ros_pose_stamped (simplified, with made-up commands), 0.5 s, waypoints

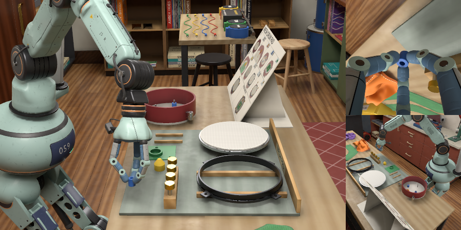R 491 -353 937, 7 -33 -94, 78 60 -15, 13, tips 0 -15 146, 12 7 146, -13 7 146. Base. Camera 995 -1306 1538, -35 86 -38, 93 37 -3
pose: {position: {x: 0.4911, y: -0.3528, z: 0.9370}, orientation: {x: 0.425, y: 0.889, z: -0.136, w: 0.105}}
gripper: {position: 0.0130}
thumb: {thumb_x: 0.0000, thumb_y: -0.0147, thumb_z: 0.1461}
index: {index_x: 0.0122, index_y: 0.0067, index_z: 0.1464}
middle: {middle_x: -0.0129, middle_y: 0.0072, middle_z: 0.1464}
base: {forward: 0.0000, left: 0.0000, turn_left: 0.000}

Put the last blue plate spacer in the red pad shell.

pose: {position: {x: 0.4507, y: -0.2234, z: 0.9586}, orientation: {x: 0.625, y: 0.761, z: -0.023, w: 0.172}}
gripper: {position: 0.0000}
thumb: {thumb_x: 0.0000, thumb_y: -0.0086, thumb_z: 0.1433}
index: {index_x: 0.0036, index_y: 0.0022, index_z: 0.1417}
middle: {middle_x: -0.0039, middle_y: 0.0020, middle_z: 0.1416}
